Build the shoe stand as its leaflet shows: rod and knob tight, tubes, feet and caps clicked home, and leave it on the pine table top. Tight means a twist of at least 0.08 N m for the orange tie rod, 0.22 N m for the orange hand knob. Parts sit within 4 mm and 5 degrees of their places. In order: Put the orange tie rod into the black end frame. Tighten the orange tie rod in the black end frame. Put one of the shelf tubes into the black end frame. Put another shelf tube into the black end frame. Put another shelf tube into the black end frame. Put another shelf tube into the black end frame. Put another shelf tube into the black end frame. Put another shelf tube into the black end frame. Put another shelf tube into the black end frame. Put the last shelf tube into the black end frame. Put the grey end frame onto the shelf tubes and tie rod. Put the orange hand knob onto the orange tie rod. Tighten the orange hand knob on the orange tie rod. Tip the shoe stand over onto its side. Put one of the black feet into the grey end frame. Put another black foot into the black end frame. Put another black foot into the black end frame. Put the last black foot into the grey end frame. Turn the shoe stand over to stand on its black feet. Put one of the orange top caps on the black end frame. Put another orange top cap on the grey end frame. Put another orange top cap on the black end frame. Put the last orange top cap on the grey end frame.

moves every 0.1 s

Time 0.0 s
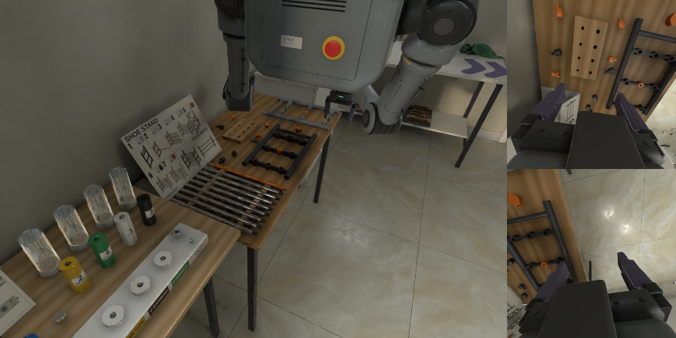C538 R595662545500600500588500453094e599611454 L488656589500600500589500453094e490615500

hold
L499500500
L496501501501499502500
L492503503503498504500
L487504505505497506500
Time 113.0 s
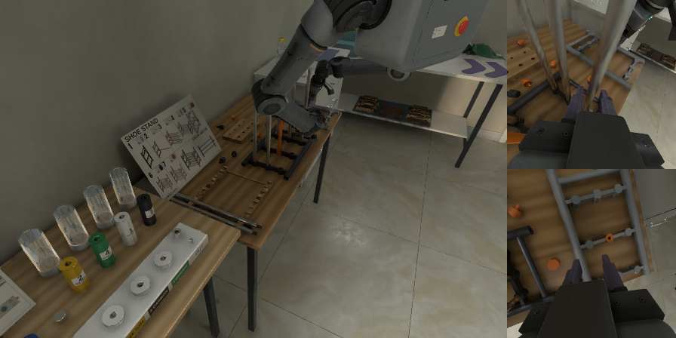C538 R578682628485593533556481580040e652606554 L564677571497550587600500503030e514603474

L498495462499500499500e484497481
L495495455498499497500e480494476
L486500450495499493500e473490468
L478505447492498489500e467483463
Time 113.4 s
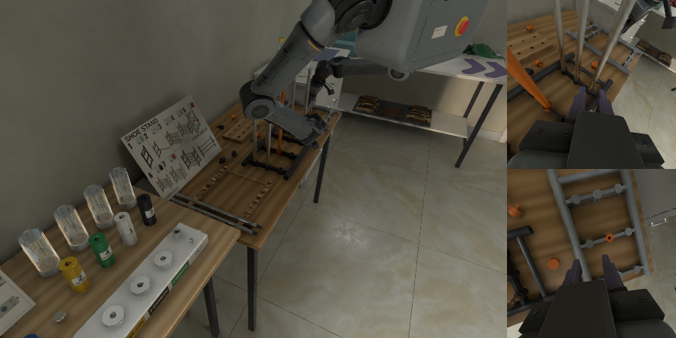C538 R578682628485593533556481580040e652606554 L559677551500555583600493505024e504600463

L470509448490497487500e465476462
L468511450488497485500e466472464
L467513453487497485500e469469467
L466515454486496486500e474468471
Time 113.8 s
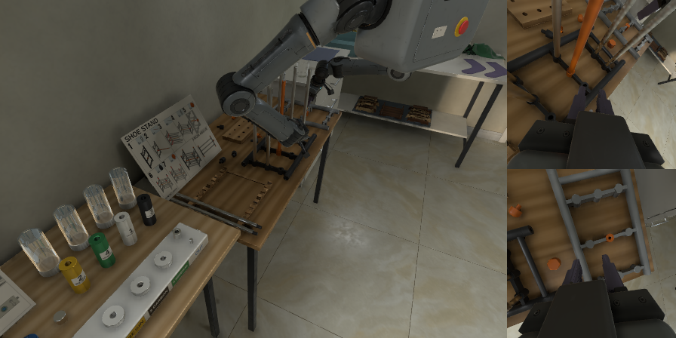C538 R578682628485593533556481580040e652607554 L545681529509569572595473514024e489588447

L465516455485496486500e478469474
L464517456485496486500e481471477
L462518456484496488500e485473481
L462518457483495489500e489477486
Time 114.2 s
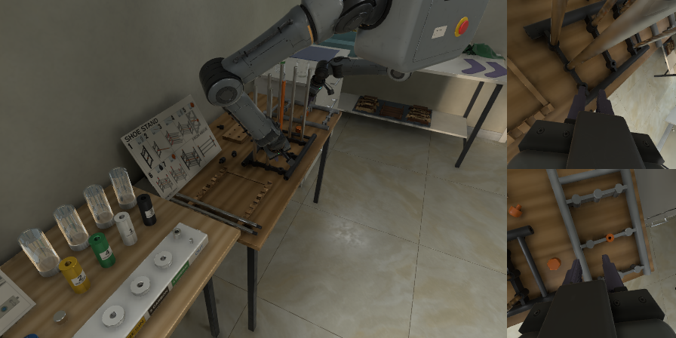C538 R578682628485593533556481580040e652607554 L528689509519581555587460528024e481576436

L462518458483495489500e491480490
L462517459482495489500
L461515458481494489500
L460514459480493490500
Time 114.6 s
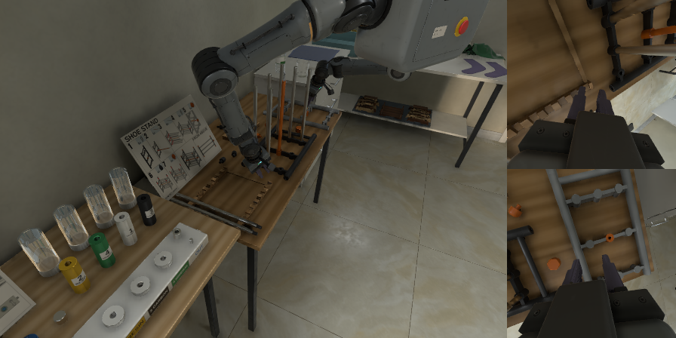C538 R578682628485593533556481580040e652606554 L511696490530590533577457548024e478568433

L461511459479492491500
L461508460479491492500e496496509
L461506460478491493500e497498514
L461505460477490494500e498503519
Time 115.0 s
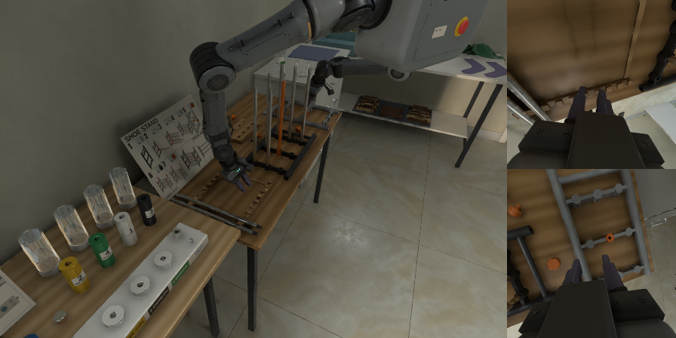C538 R578682628485593533556481580040e652606554 L495699475537592511565466568024e476566436

L462504461476490495500e501508521
L463502462477490496500e503513525
L468502466479491497500e506515528
L474503471482493499500
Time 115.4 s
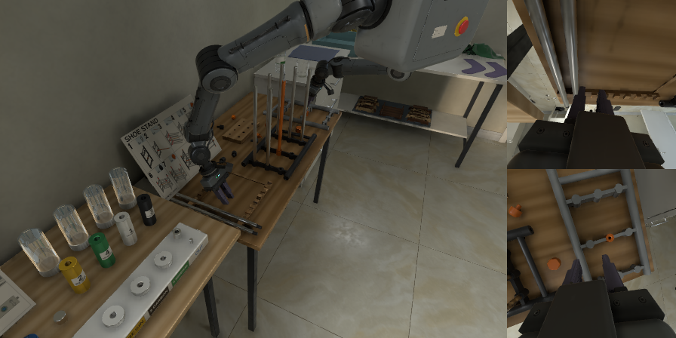C538 R578682628485593533556481580040e652606554 L477700456544588483550492586024e478571446

L486504481488496500500
L495505490494498500500
L498503496
L499501499499500501500
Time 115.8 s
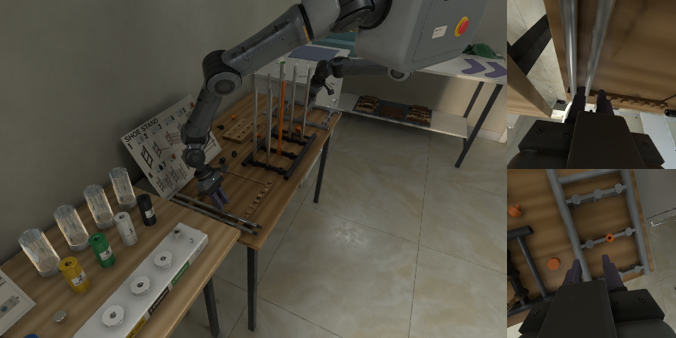C538 R578682628485593533556481580040e652606554 L475702452544587477547499588024e480575451

hold
hold
hold
L504508494500500499500
L508515489
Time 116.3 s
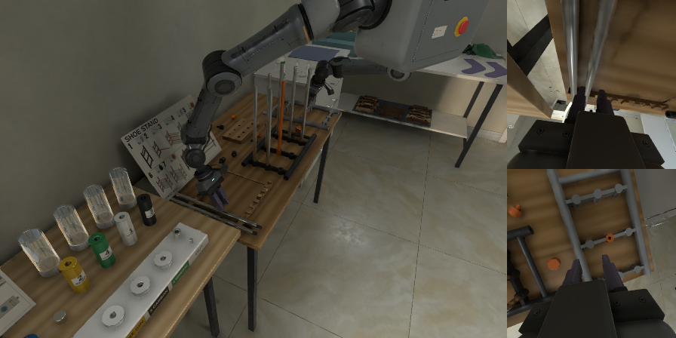C538 R578682628485593533556481580040e652606554 L475702452544587477547500588024e481577451

L510518490
L508516494
L506512497
L504508498500500500476
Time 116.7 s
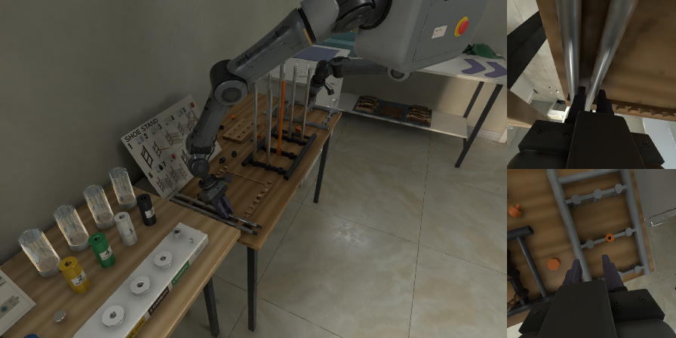C538 R578682628485593533556481580040e652606554 L479710448545586477547499588024e485582452

L502504499
L501502499
hold
hold
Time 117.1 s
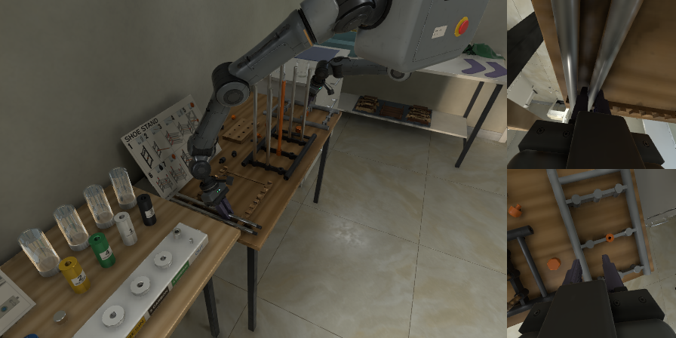C538 R578682628485593533556481580040e652606554 L479711448545586477547499588015e486584452

hold
hold
hold
L500487500
L500474501500501500500
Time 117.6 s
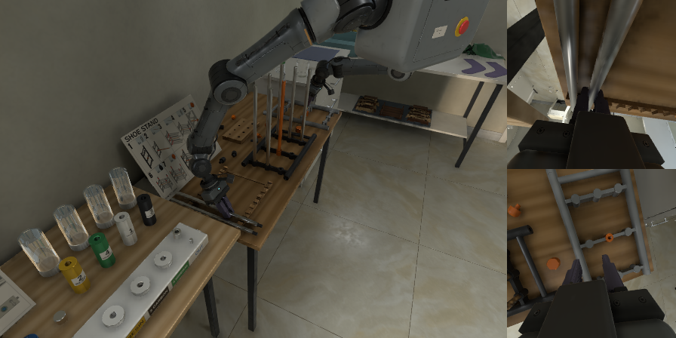C538 R578682628485593533556480580040e652606554 L480707448544587477547500588015e484581451

L499467502502502500500
L505466505505503499500
L513466511512508497500e485462469
L519466517519513497500e489461464
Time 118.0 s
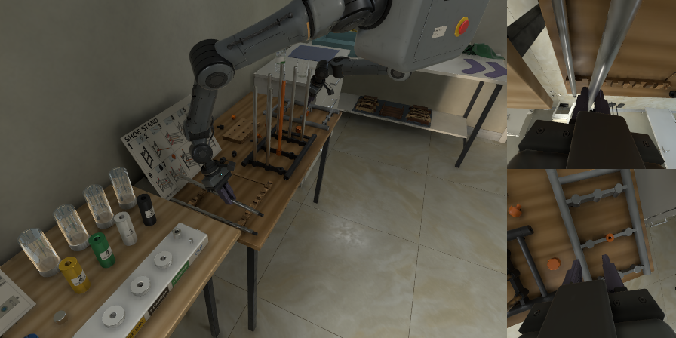C538 R578682628485593533556481580040e652606554 L483692451544588484556487582015e476565439

L525468523525516498500e494464461
L529470527528518499500
L532473529530520501500
L533475532531521503500
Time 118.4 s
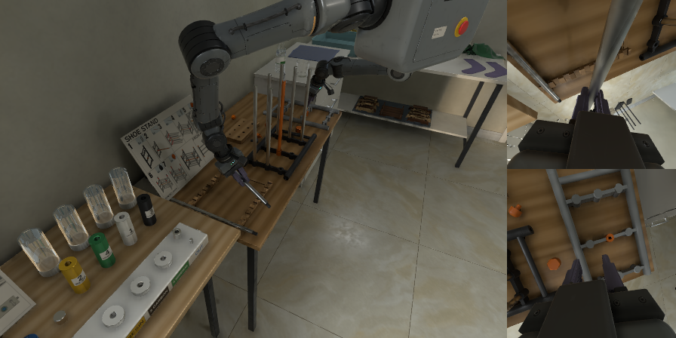C538 R578682628485593533556481580040e652607554 L496679463543590510576459550015e475551422

L535477532531521505500
L536478534531520507500
L537480535529517509500
L538483536527516511500
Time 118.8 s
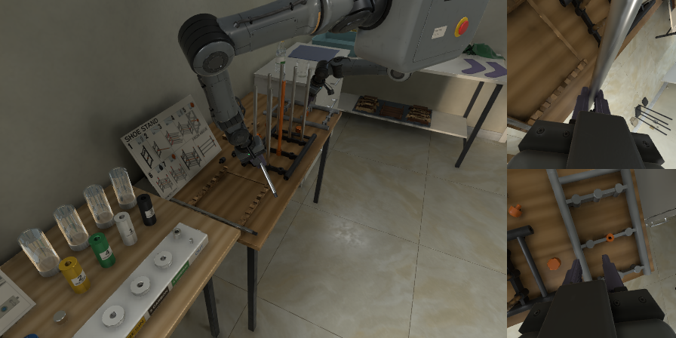C538 R578682628485593533556481580040e652607554 L510671476539585534589455511015e477546413

L539486538526514512500
L539488541524511512500
L538492544521508511500e497523520
L537495548519506511500
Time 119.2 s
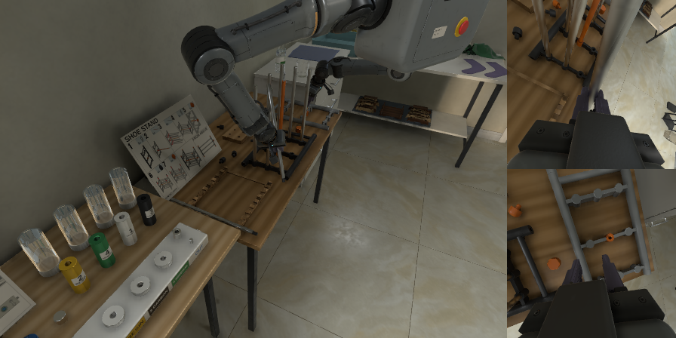C538 R578682628485593533556481580040e652607554 L529665497532574560595476479015e477553417

L533498552517504510500
L530501554515501508500
L526503557514499506500
L523505558512499505500e512540540
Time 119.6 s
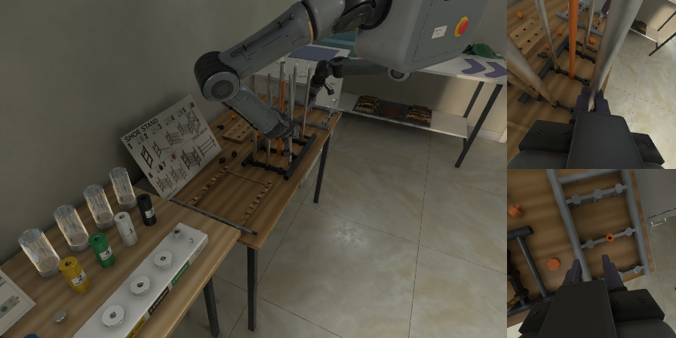C538 R578682628485593533556481580040e652607554 L542666521525561575596493474015e479570432

L519507557511498504500e515536541
L515508553510497503500e518533537
L512509541507497501500
L508508529504498501500
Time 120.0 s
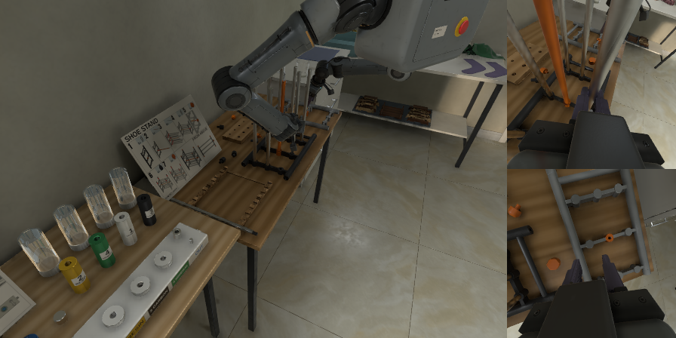C538 R578682628485593533556481580040e652606554 L548669542520552583597499477015e486585448

L504508517502499501500
L501508510502499500500
L500505504
hold
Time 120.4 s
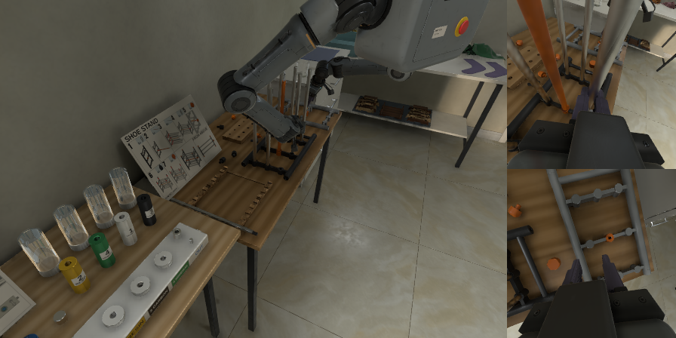C538 R578682628485593533556481580040e652606554 L549672546519550584597500478015e490589451

hold
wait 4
L499503500
L499507500
L500510500
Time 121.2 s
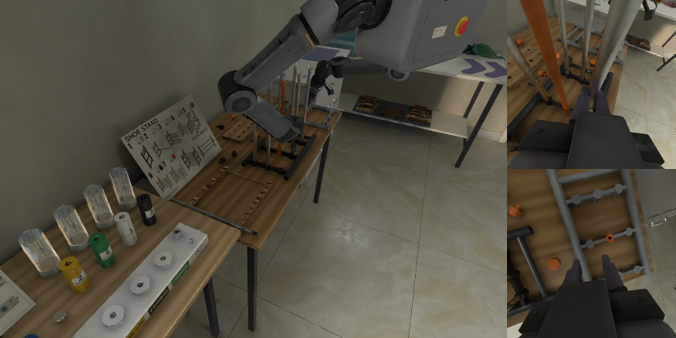C538 R578682628485593533556481580040e652607554 L549673546519550584597500478015e490589452

L500511500
L500513499
L500513498499500501500
L500513495497500501500
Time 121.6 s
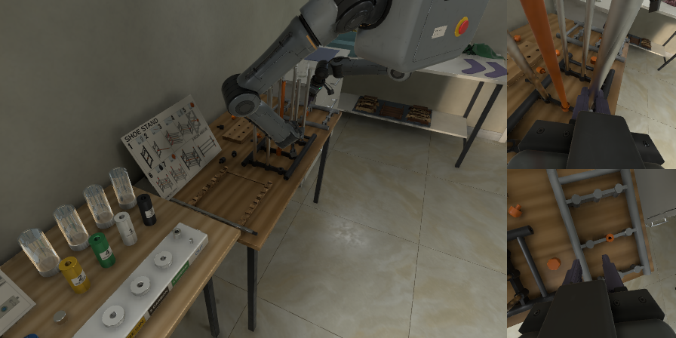C538 R578682628485593533556481580040e652606554 L549678546519550584597500478015e493592452

L500515492496501501500
L500516491496501502500
hold
hold
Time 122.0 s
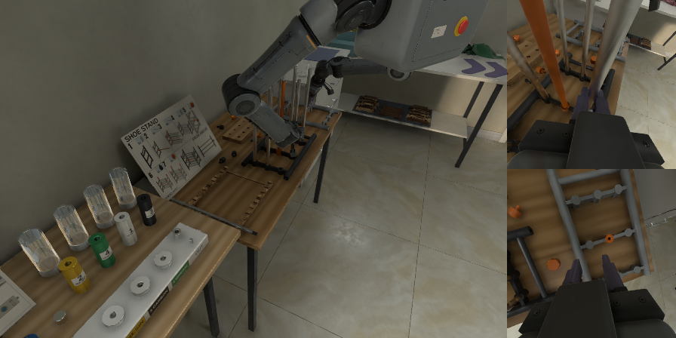C538 R578682628485593533556481580040e652606554 L549678546519550584597500477015e493592452

L500508496498500501500e499500504
L500502499499500500515
L500500500
L500500500500500500500
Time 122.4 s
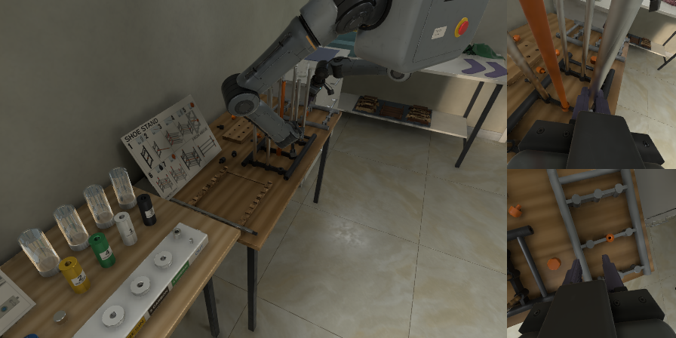C538 R578682628485593533556481580040e652607554 L549678546520550584597500477015e492592453

hold
hold
hold
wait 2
L497497488
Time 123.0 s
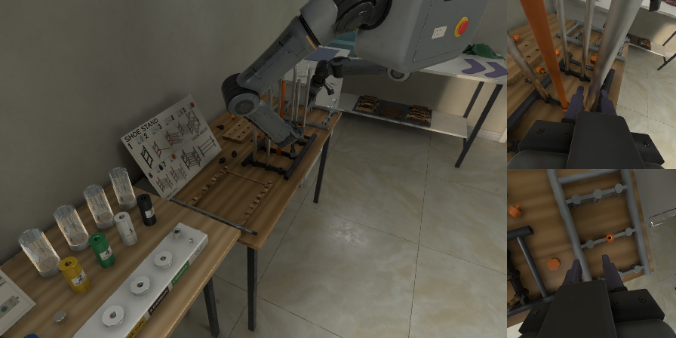C538 R578682628485593533556481580040e652607554 L549678546520550584597500477030e492592453

L494495476500500500494
L490496467498500499500
L487497465496500496500
L478503460491498491500e483476477
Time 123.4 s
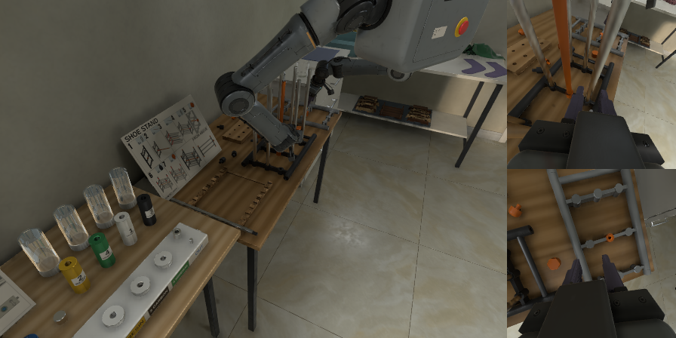C538 R578682628485593533556481580040e652607554 L544676533521552583597497478030e488586444

L470510455485496486500
L464514455482495484500
L463515455480495484500
L462516457479493484500
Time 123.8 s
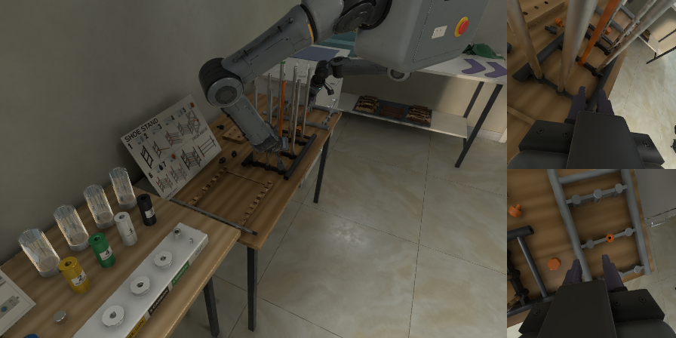C538 R578682628485593533556481580040e652607554 L529682513528567569595471489024e480573433

L462517458478492485500e491477490
L462518458477491486500e492481495
L461518458477490487500e494485497
L461518457476488488500
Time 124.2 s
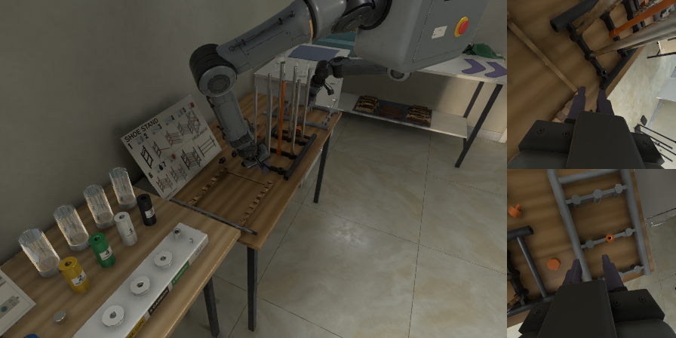C538 R578682628485593533556481580040e652607554 L512690495536580548586452516024e477565430

L461518457476487489500
L461516458475487490500
L462513458474487492500
L463510459473487494500
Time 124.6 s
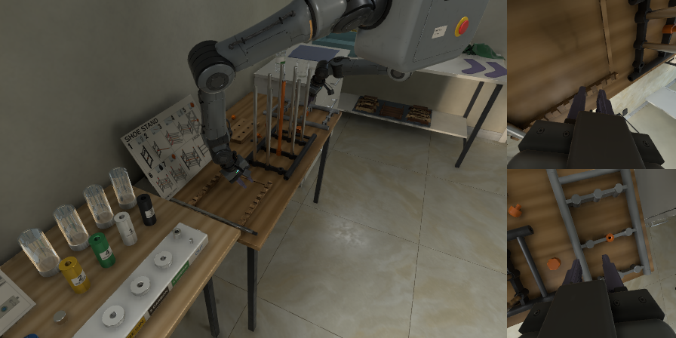C538 R578682628485593533556481580040e652606554 L495696475542588523571453552024e476564431

L463508458472487495500e499505520
L464506457472487497500e499508525
L465504458472487499500
L470503462474489501500
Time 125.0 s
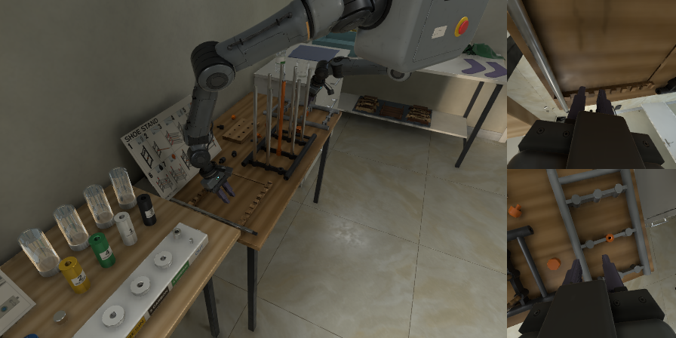C538 R578682628485593533556481580040e652607554 L478699456544589494555478581024e476568441

L476503467478491501500
L485504477485495501500
L494505488492498501500
L498504495496499501500
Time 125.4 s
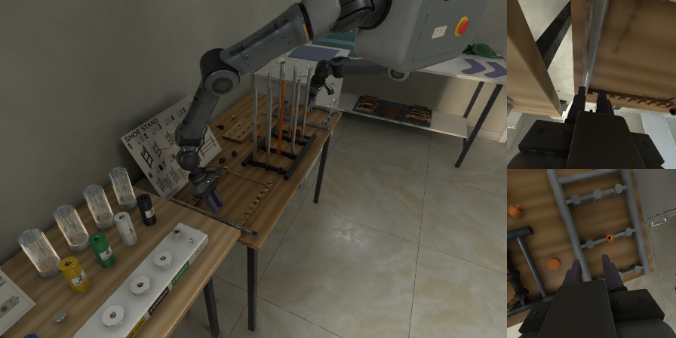C538 R578682628485593533556481580040e652607554 L471700446545587478547499588024e479574449

hold
hold
hold
hold
L504507496495501503500
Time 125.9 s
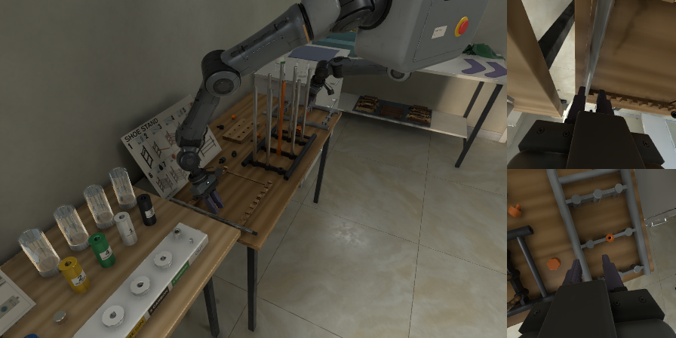C538 R578682628485593533556481580040e652607554 L471700446544587476546500589024e480575450

L507514491491501505500
L510518490492500504500
L509518490495500503500
L506515492
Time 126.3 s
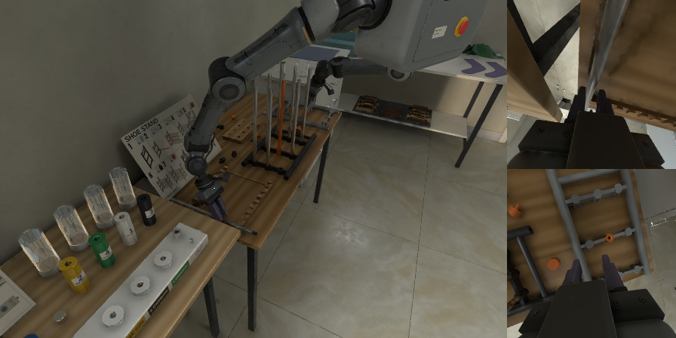C538 R578682628485593533556481580040e652607554 L474708442539586467546513588024e484581453

L504511495499500500476
L503506498
hold
hold
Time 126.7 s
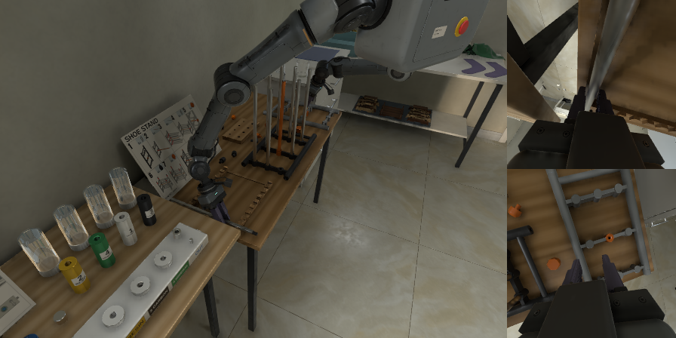C538 R578682628485593533556481580040e652607554 L476711440539586466546514588024e487585454

L499500500
hold
hold
hold
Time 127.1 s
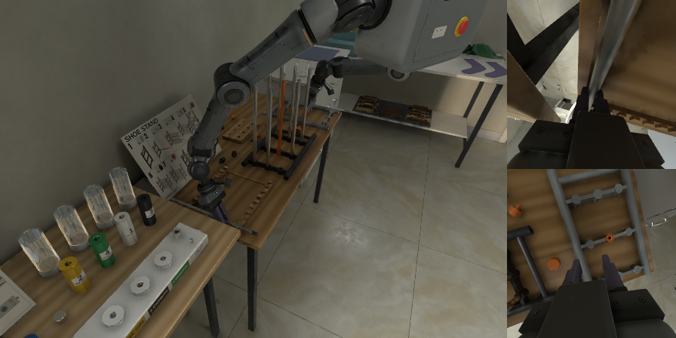C538 R578682628485593533556481580040e652607554 L475711440539586466546514588015e487585454

hold
L501488500
L501477501
L500476503501500501500e480470484
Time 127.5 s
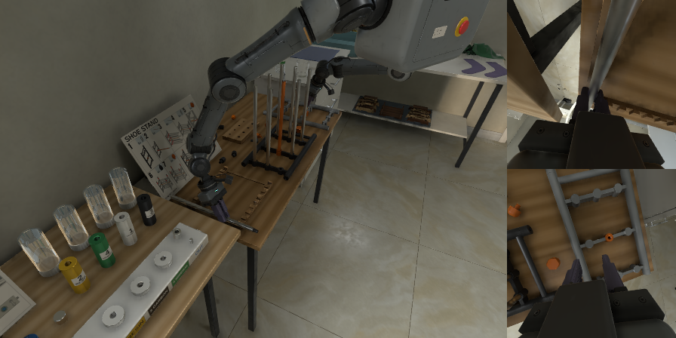C538 R578682628485593533556481580040e652607554 L476706440538586466546514587015e482579450

L504481505503501500500e485474485
L511486512508501500500e488476478
L515489519514501501500e490476471
L520490525519503502500
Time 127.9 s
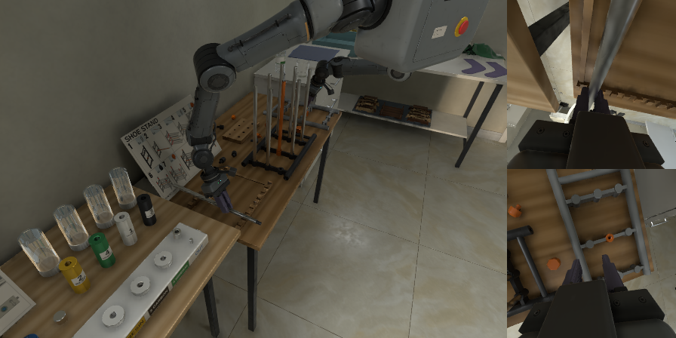C538 R578682628485593533556481580040e652607554 L479700445537589473548506588015e476567441

L525490531522504503500
L527490534524505503500
L528489535525506504500
L528488536525507506500
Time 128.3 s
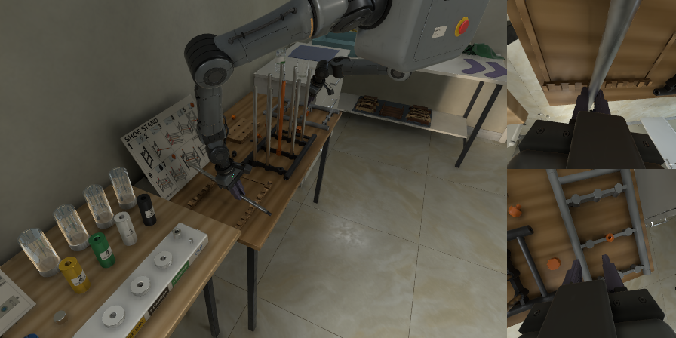C538 R578682628485593533556481580040e652606554 L492694460532595506555476580015e476559426

L529487535524508507500
L531485535524511509500
L532484535523513511500e502499493
L532483536522514512500
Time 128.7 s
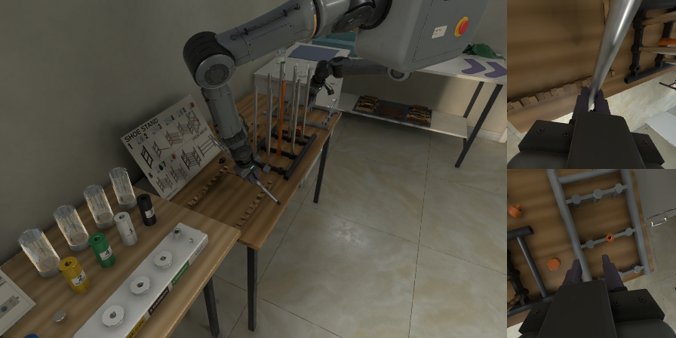C538 R578682628485593533556481580040e652607554 L505688476523591535571460558015e477556420

L531482538522514514500
L530482537521514515500
L529482537520513516500
L527483537520512518500
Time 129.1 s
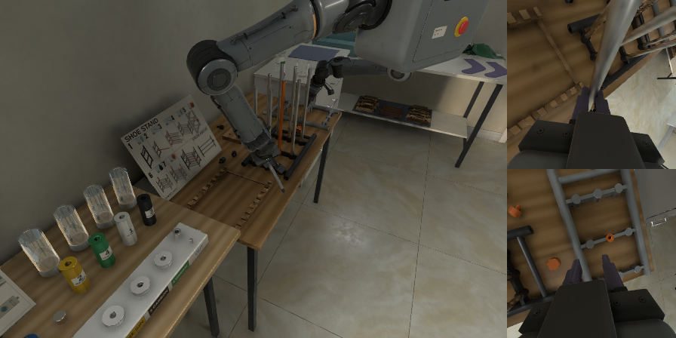C538 R578682628485593533556481580040e652607554 L518679492513580559589464528015e478562421

L525484537520510518500e507528515
L523485537519508518500e510532519
L520486537518506519500
L518489531515505516500
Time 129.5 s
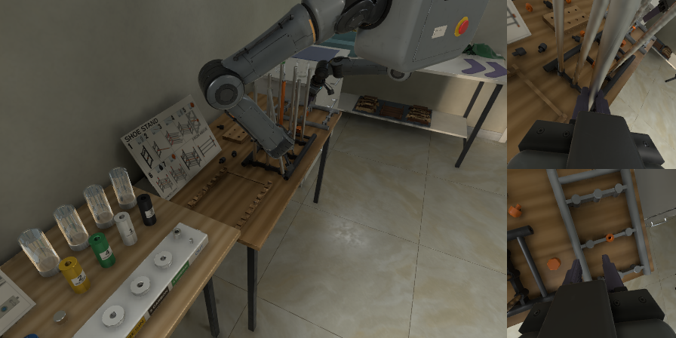C538 R578682628485593533556481580040e652606554 L529673509502562579599486508015e483575428

L514493524512503513500
L508498516508501509500
L505502510505501505500
hold
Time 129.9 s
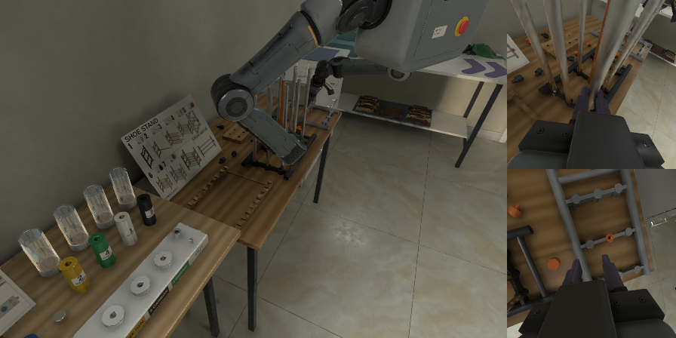C538 R578682628485593533556481580040e652606554 L533671516497551586600499504015e488585433

L500500501501500501500
hold
hold
hold
